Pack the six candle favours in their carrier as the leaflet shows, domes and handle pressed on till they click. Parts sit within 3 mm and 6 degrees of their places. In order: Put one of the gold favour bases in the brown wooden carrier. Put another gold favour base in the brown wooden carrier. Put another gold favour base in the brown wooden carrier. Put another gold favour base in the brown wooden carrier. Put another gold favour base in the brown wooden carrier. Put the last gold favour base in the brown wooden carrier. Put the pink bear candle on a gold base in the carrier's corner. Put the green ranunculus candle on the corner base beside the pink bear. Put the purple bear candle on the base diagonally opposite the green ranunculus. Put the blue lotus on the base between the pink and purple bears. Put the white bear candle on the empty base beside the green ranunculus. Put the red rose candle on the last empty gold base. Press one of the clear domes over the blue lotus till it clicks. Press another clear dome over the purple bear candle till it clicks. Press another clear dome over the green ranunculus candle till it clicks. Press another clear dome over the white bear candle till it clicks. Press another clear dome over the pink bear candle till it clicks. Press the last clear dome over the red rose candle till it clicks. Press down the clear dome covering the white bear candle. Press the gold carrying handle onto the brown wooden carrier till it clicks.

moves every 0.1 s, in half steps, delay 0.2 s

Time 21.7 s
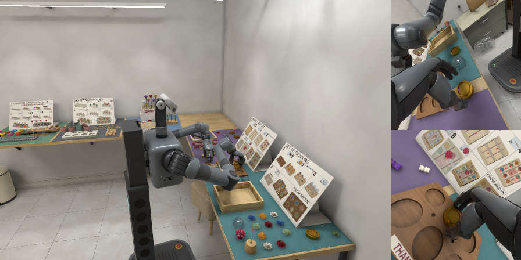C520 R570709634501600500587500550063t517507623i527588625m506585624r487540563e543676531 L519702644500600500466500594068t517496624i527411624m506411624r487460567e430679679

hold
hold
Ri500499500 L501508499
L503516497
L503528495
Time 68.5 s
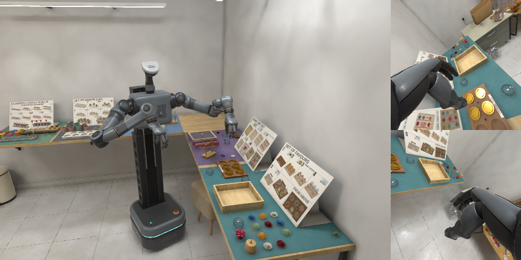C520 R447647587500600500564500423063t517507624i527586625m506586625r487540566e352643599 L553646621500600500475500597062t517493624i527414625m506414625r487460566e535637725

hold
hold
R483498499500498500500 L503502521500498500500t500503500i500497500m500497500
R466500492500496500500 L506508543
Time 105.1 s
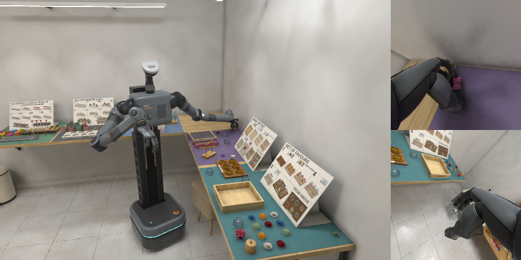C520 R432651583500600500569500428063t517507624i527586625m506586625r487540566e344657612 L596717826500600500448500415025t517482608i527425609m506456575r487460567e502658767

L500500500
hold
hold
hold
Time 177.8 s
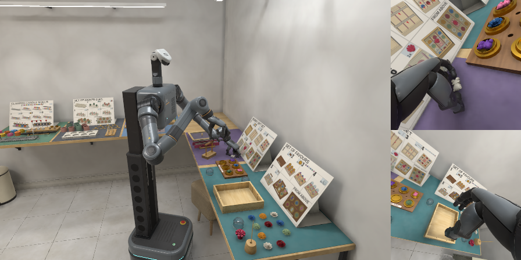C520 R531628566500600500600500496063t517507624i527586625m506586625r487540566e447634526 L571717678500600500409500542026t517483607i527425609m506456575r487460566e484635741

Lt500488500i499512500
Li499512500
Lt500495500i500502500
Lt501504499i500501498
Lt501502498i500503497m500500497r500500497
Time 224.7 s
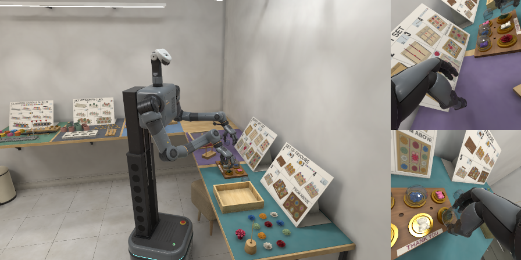C520 R552697612500600500576500435042t517517623i526577625m506575624r486543557e459656572 L567694701500600500425500566064t516493624i527413625m506413625r487460566e463647734

R504500499t502520496i499489498m500492498 L501504603500518500500
L501508598500516500500
L501510588500514500500
L500512569500512500500
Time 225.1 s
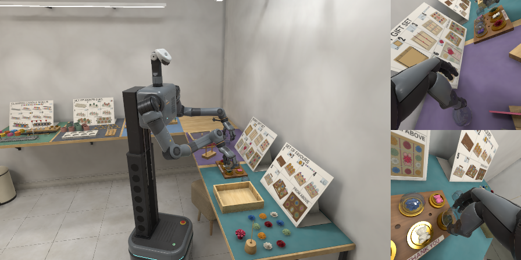C520 R555698612500600500572500431043t517517624i526577625m506576624r486543557e464654574 L567696725500600500434500575064t516493624i527413625m506413625r487460566e464640742

Rt502522495i499487498m500491497 L500514548501510501500
L500510524
Rt502523495m500490497
Rt502524495
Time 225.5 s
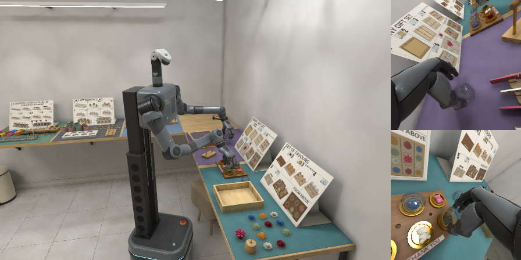C520 R555698612500600500572500431043t517517623i526577625m506576624r486543557e464654574 L567699738499600500441500581064t516493624i527413625m506413625r487460566e469637744

Rt502525495i499486498
hold
R501504499
R502508496t503524495
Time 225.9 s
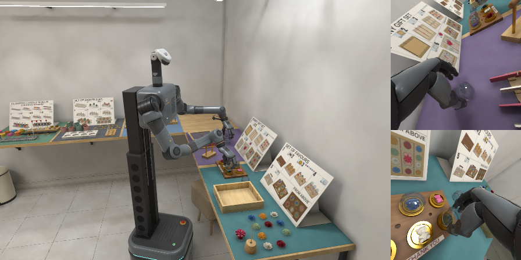C520 R554698612500600500572500431043t517517623i526577625m506576624r486543557e464654574 L567699738499600500441499581064t516493624i527413625m506413625r487460566e470637744

R503508495
R502510496
R499510499
R497512500
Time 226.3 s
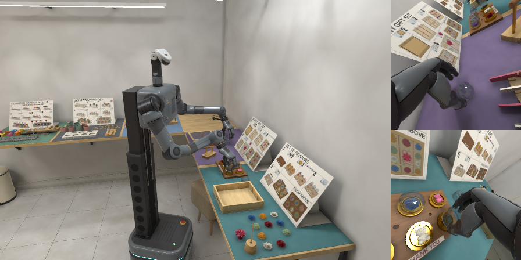C520 R555699611500600500572500431043t517517623i526577625m506576624r486543557e464654573 L567699738499600500441499581064t516493624i527413625m506413625r487460566e470637744

R500512500
R500510500t503523496i499487498
R500510500
R500512500
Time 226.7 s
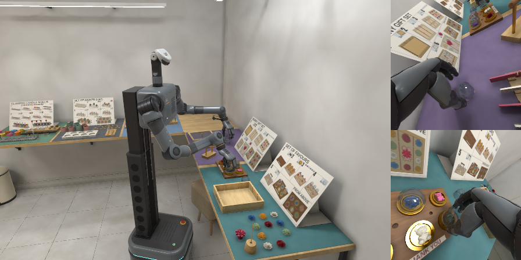C520 R555702611500600500572500431043t517517623i526577625m506576624r486543557e464655574 L567699738499600500441499581064t516493624i527413625m506413625r487460566e470637744

R500510500
R500510500
R500512500
R500514500
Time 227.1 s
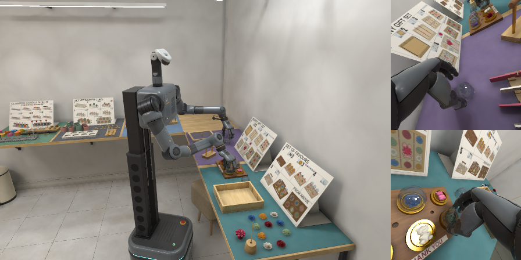C520 R555704611500600500572500431043t517516624i526577625m506576624r486543557e464655574 L567699738499600500441499581064t516493624i527413625m506413625r487460566e470637744

R499518499
R500522497
R500528497
R501500499t502525495
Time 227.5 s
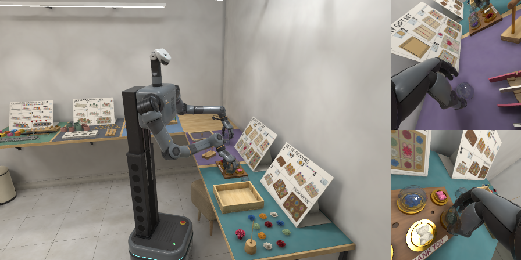C520 R555705611501600500572500431043t517517624i526577625m506576624r486543557e464655574 L567698738499600500441499581064t516493624i527413625m506413625r487460566e470637744

hold
hold
R500502500
hold
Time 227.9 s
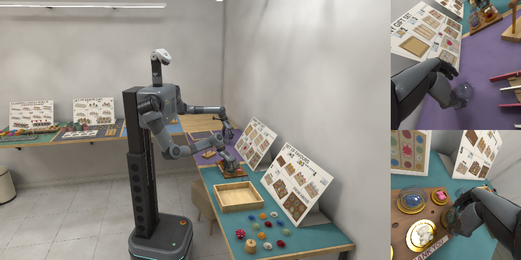C520 R555705611500600500572501431043t516516624i526577625m506576624r486543557e464655574 L567699738499600500441499581064t516493624i527413625m506413625r487460566e470637744

hold
R500500497
hold
R501500499
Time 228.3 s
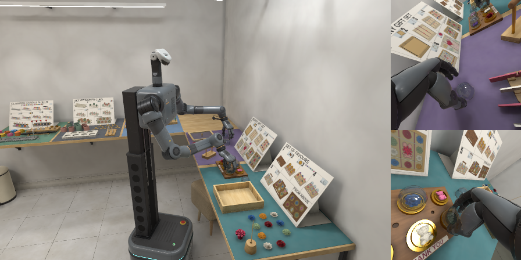C520 R555705611500600500572500431043t516517624i526577625m506576624r486543557e464655574 L567699738499600500441499581064t516493624i527413625m506413625r487460566e470637744

Rt502518497i499491499m500492499
Rt501506500i500497500m500497500
Rt500499500i500501500m500501500
Rt500499500i500501500
Rt500499500i500502500m500502500
Rt500499500i500502500m500503500
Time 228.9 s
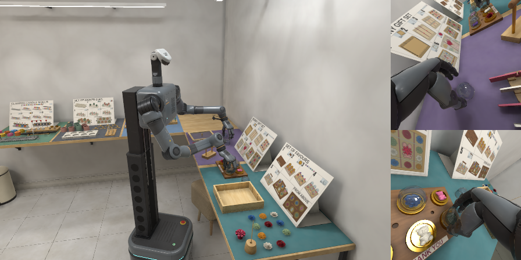C520 R555705611500600500572500431046t516514624i526578625m506577625r486543557e464655574 L567699738499600500441499581064t516493624i527413625m506413625r487460566e470637744

Rt500495500i501505500m500506500r500499501
Rt501494500r500499505
Rt501496500m500504500
Rr500499505
Rr500499505
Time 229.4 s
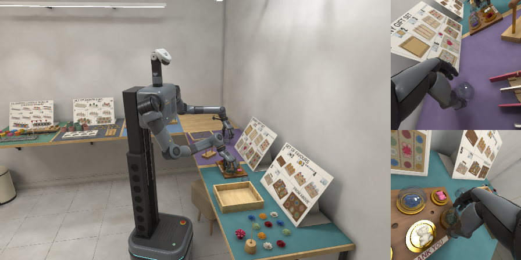C520 R555705611500600500572500431057t516509624i527583625m506583624r487542559e464655574 L567699738499600500441499581064t516493624i527413625m506413625r487460566e470637744

Rt500501500
Rr500499503
Rr500499502
hold
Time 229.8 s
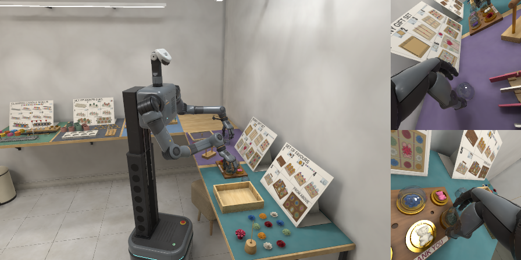C520 R555705611500600500572500431058t517509624i527584625m506584624r487541565e464655574 L567699738499600500441499581064t516493624i527413625m506413625r487460566e470637744

L500502500
L501508499
L506514498500500497500
L507522499
L506530498
L503538497
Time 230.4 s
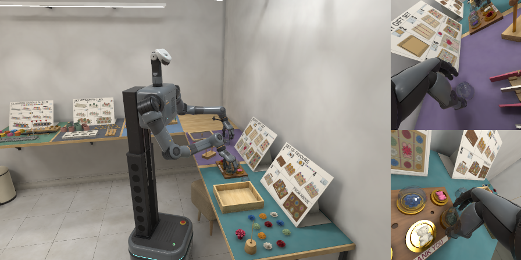C520 R555705611500600500572500431058t517509624i527584625m506584624r487540567e464655574 L568700738500600500441500581064t516493624i527413625m506413625r487460566e470637743

L501538499t501497500i500502500m500503500
L500532500500500500500t501491500i499508500m500508500
L499522501t500488500i499511500m500512500
L500510500t500489500i499511500m500510500
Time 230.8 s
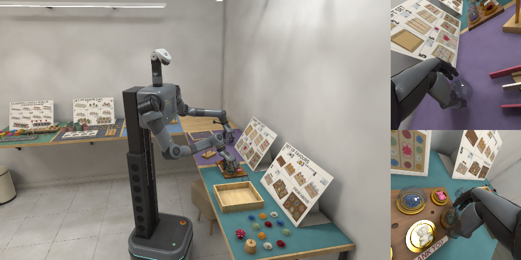C520 R555705611500600500572500431058t517509624i527584625m506584624r487540567e464655574 L569708738500600500441500581063t516493624i527414625m506414625r487460566e473639741

Lt500493499i500503499m500504499
L499502499t502482497i500507499m500506498r500499498
Lt503470493i499513498m500511496r500500497
Lt503470492i499515497m500513496
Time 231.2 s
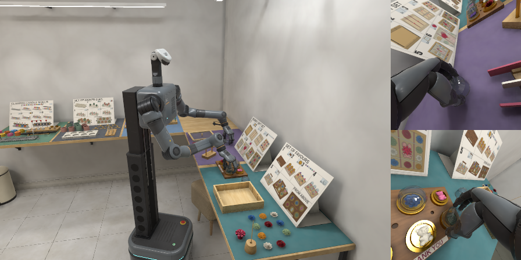C520 R555705611500600500572500431058t517509624i527584625m506584624r487540567e464655574 L569711738500600500441500581045t517485624i526422625m506424625r487460566e474640740

Lt503469491i499519496m500516495r500500497
R500498500 L500498500t503471492m500516496r500500497
R500486500 L500482497500504500500t503472493i499517497m500515496
R500472500499498499500 L498464489500510500500t503475494i499515498m500513497r500500497
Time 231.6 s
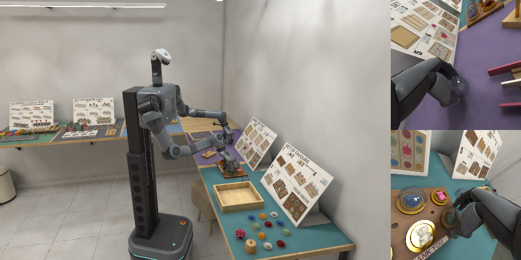C520 R555705611500600500572500431058t517509624i527584625m506584624r487540567e464655574 L568711738500600500441500581041t517481623i526422624m506424624r487460563e474640740

R502462496499492499500 L495452464500518500500t502479496i499512499m500510498
R505460490500486500500t500497500i500503500m500503500e509490468 L491448439500526500500t502487498i499507499m500506499r500499497
R512470484500476500500e511486455 L486452416500532500500t502489498m500505499
R518484476499468501500 L486458403500534500500t502488498r500499498
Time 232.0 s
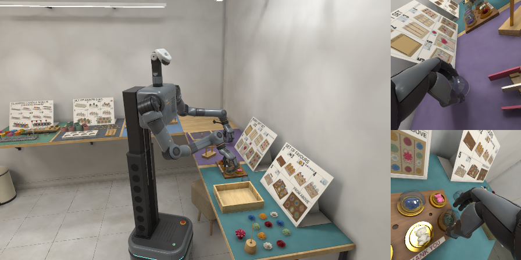C520 R556699611500600500574499433058t517509624i527584625m506584624r487540567e464655573 L568705734500600500447500585041t516481623i526422625m506425624r487460559e472639742

R523490472500464503500 L486464400499536501500t501486498i499508499m500506498r500499499
R523494472501462501500 L485468399499536501500t501481497i499510499m500508498r500499499
R523496472503464500500 L485474399499534501500t502478495i499512498m500509497r500499499
R523498472500464500500 L485476396499534501500t502477495m500510497
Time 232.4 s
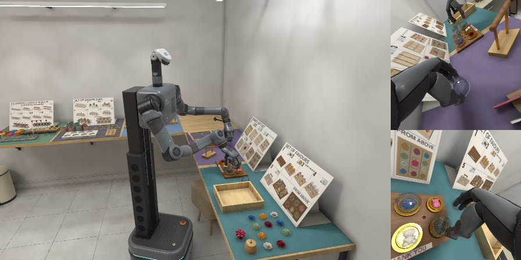C520 R559695606500600499587500451063t517507624i527586625m506587624r487540567e465652563 L565695714500600500470500595043t517483624i526422625m506425625r487458557e473638742

R524500470500464500500 L483478394500536500500t502478495
R524500470501464501500 L483482394500536500500m500509498
R522500470501464501500 L483484394499534501500
R522502470500464500500e508472458 L485486396499534501500t502480496
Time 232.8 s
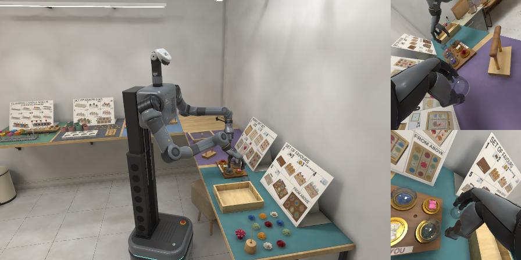C520 R565694600500600499597500477063t517507624i527586625m506587624r487540567e466648554 L561690692500600501497499600042t517482623i526423625m506425624r486458556e478639739

R523502472501464499500 L483490394499534501500
R524504470503464500500 L483494394499534501500
R523506469501464501500 L483498394499534499500
R522506470500464500500 L483502394499536499500
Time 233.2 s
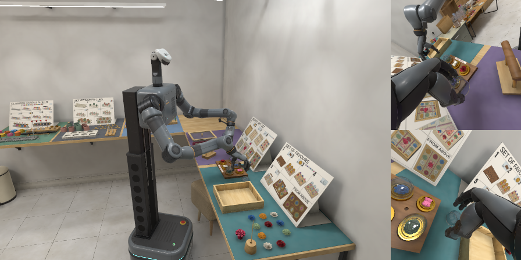C520 R570695594500600499600500505063t517507624i527586625m506587624r487540567e468643546 L557687669500600500523500597042t516482623i526423625m506425624r486458556e488641732

R521506473500466500500 L482508393499536501500
R518508476501470501500 L482514396499534501500
R514510482501476501500 L486526406500532500500
R509510489500482500500 L488538420500530500500
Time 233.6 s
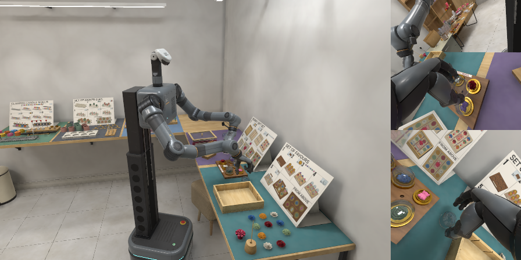C520 R575696588500600499595500532063t517507624i527586625m506587624r487540567e472636541 L554687645500600500548500588042t516482623i526423625m506425624r486458556e499642719

R503506495 L490542447499524499500
L493540474499516499500
R497500503500500500500 L496524493
hold
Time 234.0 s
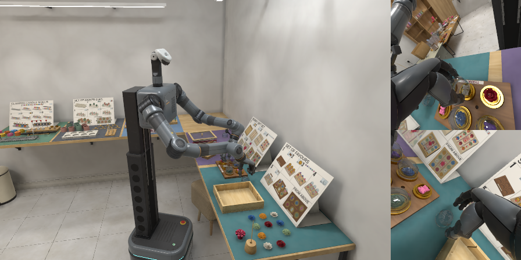C520 R577698585500600499590500544063t517507624i527586625m506587624r487540567e475633540 L551695628500600501567500575042t516482623i526423625m506425624r486458556e507643705

L500500500
R500500500 L500500500
hold
L500504503500502500500t503478495
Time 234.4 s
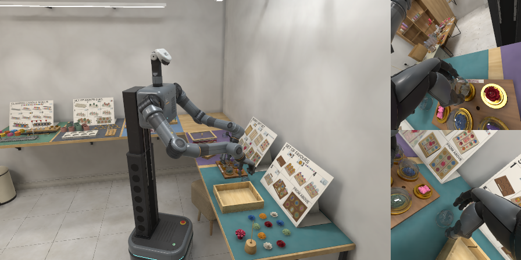C520 R577698585500600499590500544063t517507624i527586625m506587624r487540567e474633540 L551698627500600500569500573043t516483623i526422625m506425625r486458556e507643703

L501508504
L500510503
L500512500t503477495m500510497
L500512500
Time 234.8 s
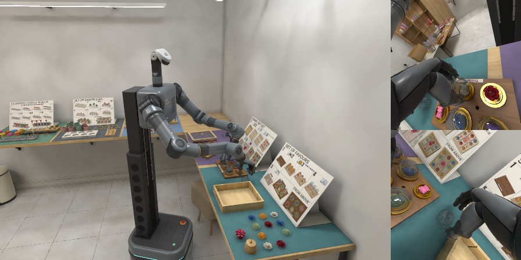C520 R577698585500600499590500544063t517507624i527586625m506587624r487540567e475633540 L551699628500600500569500572043t517483623i526422625m506425625r486458556e507643703

L500510500
L500510500i499513498
L499512501
L500512500
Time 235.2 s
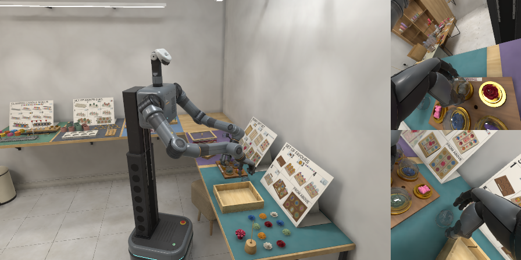C520 R577698585500600499590500544063t517507624i527586625m506587624r487540567e475633540 L551701628500600500569500572043t517483623i526422624m506425624r486458556e507643703

L500510500
L500510500
L499512501
L499512501
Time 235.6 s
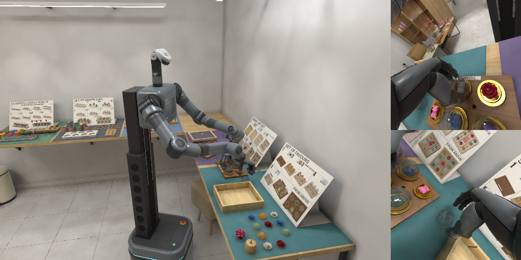C520 R577698585500600499590500544063t517507624i527586625m506587624r487540567e475633540 L551704628500600500569500572043t517483623i526422625m506425624r486458556e507644702

L499514501
L500518500t502476495m500510497
L500522500
L503500500500500500500t502474494i499513498m500510497
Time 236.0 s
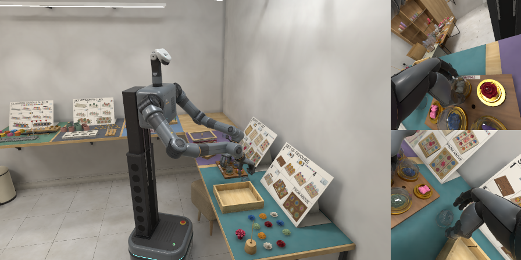C520 R577698585500600499590500544063t517507624i527586625m506587624r487540567e475633540 L551705628501600500569500572043t517483623i526422624m506425624r486458556e507644702

L501500501m500511497
L500502500
hold
hold
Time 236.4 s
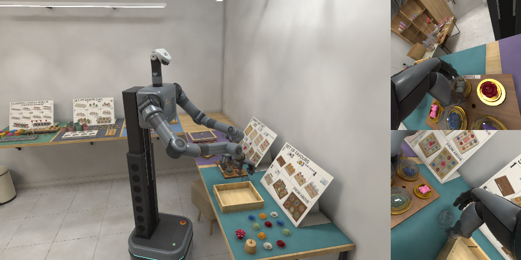C520 R577698585500600499590500544063t517507624i527586625m506587624r487540567e475633540 L551705628501600500569500572043t517483623i526422624m506425624r486458556e507644702

hold
L500502500
Lt502479496i499511499m500509498
R504506504 L499502501t501492499i500504499m500504499
R507514507 Lt500501500i500499500m500499500
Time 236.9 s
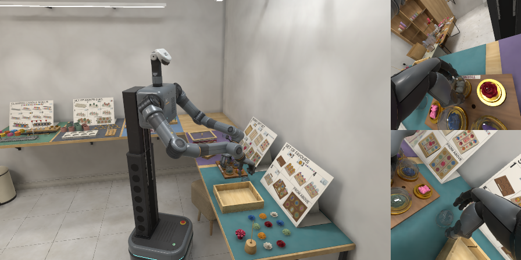C520 R577698585500600499590500544063t517507624i527586625m506587624r487540567e475633540 L551705628501600500569500572043t517483623i526422624m506425624r486458556e506644702

R508524509 Lt500501500i500499500m500499500
R509530510 Lt500502500i500498500m500498500
R507534507 Lt500502500i500498500m500498500
R501536501t500501500i500499500m500498500 Lt500505500i500495500m500495500r500500501
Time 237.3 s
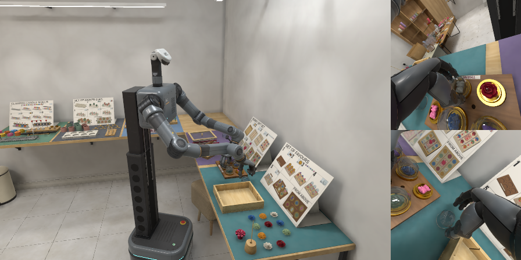C520 R578701586500600499590500544063t517507624i527586625m506587624r487540567e476634542 L551705628501600500569500572047t516485623i527421624m506423624r486458556e506644702

R499532499t500507500i499493500m500492500 Lt500506500i501495500m500493500r500501505
R500524500t500511500i499489500m500488500 Lt500504500i500497500m500495500r500502507
R500512500t500511500i499489500m500489500 Lr500502507
Rt500508500i500495500m500495500 Li500501500r500501505
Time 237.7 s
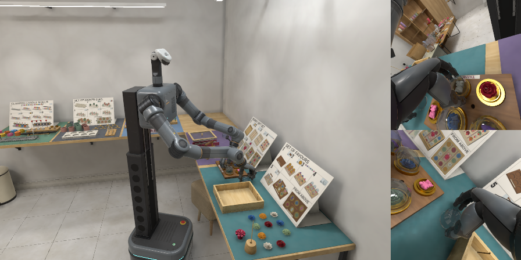C520 R579709587500600499590501544060t517508624i527585625m506584625r487540567e477636546 L551706628501600500569500572055t516489623i527416625m506419624r487458558e506644702

Rt501502499 Lr500500504
Rt502515497i499492498m500494498r500501498
Rt503527494i499486497m500488496r500500497
Rt503531492i499484496m500486495
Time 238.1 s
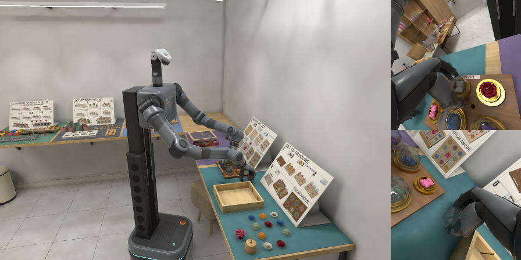C520 R579710587500600499590500544045t516515624i526578625m506576625r487540567e477636546 L551705628501600500569500572059t516491623i527416624m506416624r487460565e506644702

Rt502532492i499481497m500485496r500500497 L500498500
R499486501500498500500t502530492r500500497 L500488500500500503500
R498470504500494500500t503527494i499483497m500487497 L501472501
R498452515500488500500t504524495i499486497m500489497r500500497 L502456509501494501500
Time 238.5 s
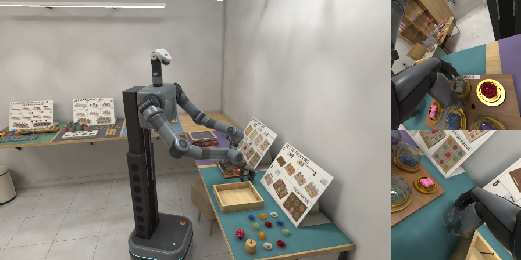C520 R579710587500600499590500544041t516518623i526576624m506574624r487540563e477636546 L551705628501600500569500572058t516491623i527416624m506416624r487459567e506644702

R492440534501480501500t503519497i499489498m500492498 L503446524500488500500t500501500i500498500m500497500
R487446557501476501500t503515498i499492499m500494499r500500497 L505452557500478500500t500502500i500497500
R484464578500474500500t502512499i499493499m500495499r500501497 L509466586500470500500
R482484585500474500500t502510499i500494499m500496499 L510478601500468500500
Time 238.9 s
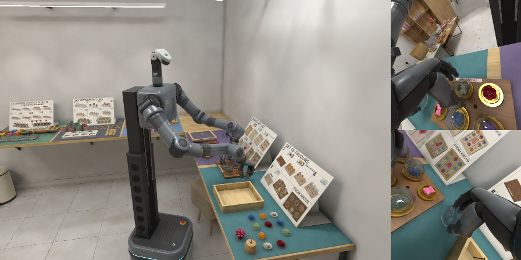C520 R578701591500600500585500552041t516517623i526575625m506573624r487540560e478633543 L551697630500600500566500575059t516491623i527416624m506416624r487459567e506643706

R485498580500476500500 L511486605501466501500
R488508562501482501500t501512498r500501499 L511492603501466501500
R490512543501486501500t501514498i499492499m500495499r500502499 L511494600500468500500
R493508522500492500500t501517497i499491498m500494498 L510496601500468500500
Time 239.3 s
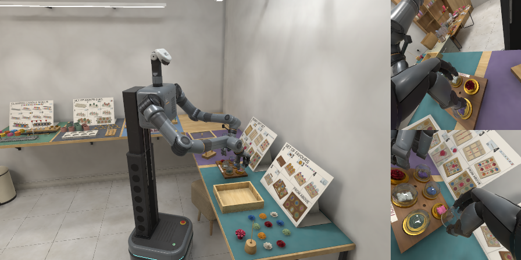C520 R574696608500600500574500568043t517515624i526576625m506574625r487541557e481632546 L553691651499600500546500589063t516493623i527413624m506414624r487459567e497642722

R498502507t502520497i499489498m500492498 L511498603501466501500
L510500604501466501500
Rt502521496 L511500603501468499500
L511500603501468499500
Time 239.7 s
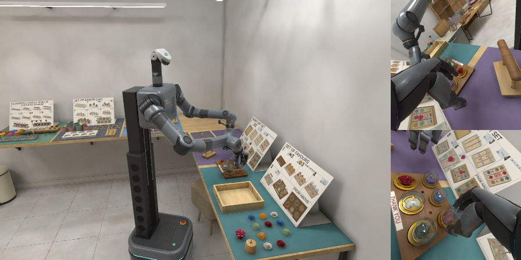C520 R573698614500600500569500572043t516515624i526576625m506574624r486543556e483633549 L556690673499600500522500597063t516493623i527413624m506414624r487459567e486640735

Rt502520496 L510502601500468500500
L508504602501466501500
L510504604503466500500
L510504601501468499500
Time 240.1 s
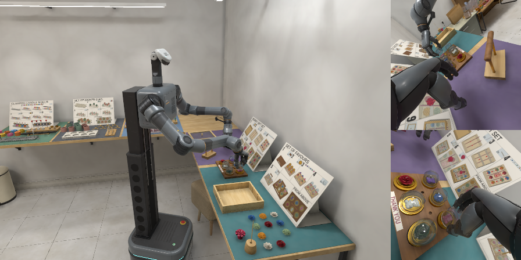C520 R573698614500600500569500572043t516516624i526576625m506574625r486543556e483633549 L558690695499600499497501600063t516493623i527413624m506414624r487459567e476636743

L510504601500468500500
L511506603500466500500
L510506604501466499500
L508506602503468500500
